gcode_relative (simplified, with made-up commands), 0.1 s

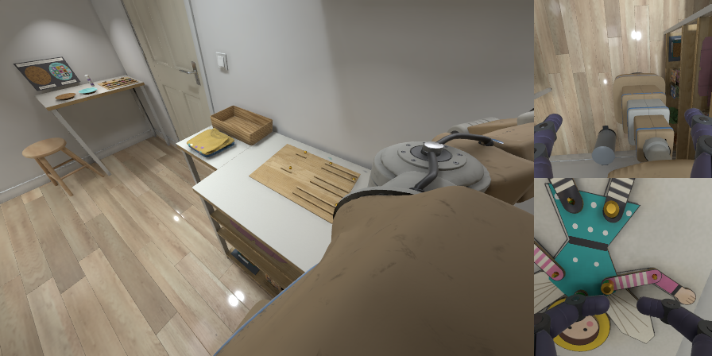R -92 -715 42, 1 -1 -100, 98 21 1, 25, tips 0 -21 130, 0 21 131. L 383 143 410, 0 0 -100, 0 -100 0, 126, tips 0 75 146, 0 -74 147. Base. Head -50 45. Camera 69 -66 585, 45 -54 -71, -77 -64 0

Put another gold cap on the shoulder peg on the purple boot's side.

T1 G91 G1 X17.1 Y-3.3 Z0.8 A-0.6 B0.1 C6.0 S24.4
